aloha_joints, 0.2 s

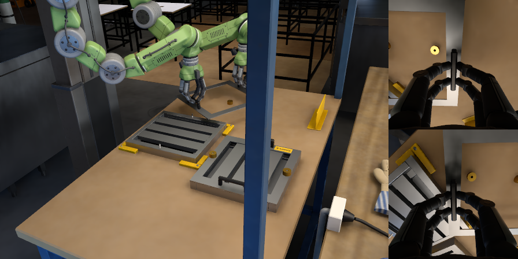R joints -40 -4 38 78 122 146 103, 396 69 94, 0 1 -100, 52 85 1, 5, tips 19 -9 146, 18 12 146, -18 11 146, -18 -10 146. L joints 11 13 22 76 121 146 -11, 534 287 95, 0 0 -100, 53 85 0, 5, tips 18 11 146, 18 -10 146, -18 -10 146, -18 11 146. Torso joints 813. Base. Camera 1050 -1099 709, -43 76 -49, 88 46 -5
[0.191, 0.224, 0.392, 1.332, 2.119, 2.543, -0.197, 0.04, 0.018, 0.011, 0.146, 0.018, -0.010, 0.146, -0.018, -0.010, 0.146, -0.018, 0.011, 0.146, -0.698, -0.069, 0.665, 1.369, 2.122, 2.553, 1.795, 0.04, 0.019, -0.009, 0.146, 0.018, 0.012, 0.146, -0.018, 0.011, 0.146, -0.018, -0.010, 0.146, 0.813, 0.000, 0.000, 0.000]

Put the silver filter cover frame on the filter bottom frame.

[0.104, 0.223, 0.403, 1.324, 2.116, 2.551, -0.228, 0.00, 0.018, -0.016, 0.130, 0.018, 0.027, 0.122, -0.018, 0.025, 0.122, -0.018, -0.027, 0.121, -0.685, -0.174, 0.711, 1.449, 2.063, 2.624, 1.846, 0.00, 0.019, 0.018, 0.130, 0.018, -0.024, 0.122, -0.018, -0.026, 0.122, -0.018, 0.026, 0.122, 0.813, 0.000, 0.000, 0.000]
